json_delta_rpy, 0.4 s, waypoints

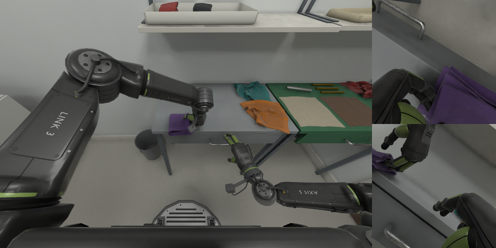R 391 -201 755, 67 13 -74, 72 13 68, 96, tips 15 -12 123, 24 106 124, 6 106 125, -10 40 66, -21 39 60. L 518 -9 813, 50 61 -61, -1 71 71, 21, tips 15 -29 124, 23 -65 125, 6 -65 125, -10 -40 64, -22 -39 58. Base. Head 0 50. Camera 99 -2 1280, 64 0 -77, 0 -100 0

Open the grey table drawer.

{"right": {"position": {"x": 0.0, "y": -0.5, "z": 0.3}, "rotation": {"roll": -0.1, "pitch": -0.1, "yaw": 0.9}, "thumb": {"thumb_x": 0.1, "thumb_y": 0.0, "thumb_z": 0.0}, "index": {"index_x": -0.1, "index_y": -0.1, "index_z": 0.0}, "middle": {"middle_x": -0.1, "middle_y": 0.5, "middle_z": 0.0}, "ring": {"ring_x": 0.0, "ring_y": 0.4, "ring_z": -0.2}, "little": {"little_x": 0.5, "little_y": 0.1, "little_z": -0.8}}, "left": {"position": {"x": -0.3, "y": -17.9, "z": 4.2}, "grip": 0.33, "thumb": {"thumb_x": 0.1, "thumb_y": 5.7, "thumb_z": 0.0}, "index": {"index_x": -0.1, "index_y": -5.6, "index_z": -0.1}, "middle": {"middle_x": 0.0, "middle_y": -5.6, "middle_z": 0.0}, "ring": {"ring_x": 0.0, "ring_y": 0.0, "ring_z": 1.8}, "little": {"little_x": 0.3, "little_y": 0.0, "little_z": -0.9}}, "base": {"forward": 0.0, "left": -0.6, "turn_left": 0.0}, "head": {"pan": 0.0, "tilt": -0.2}}
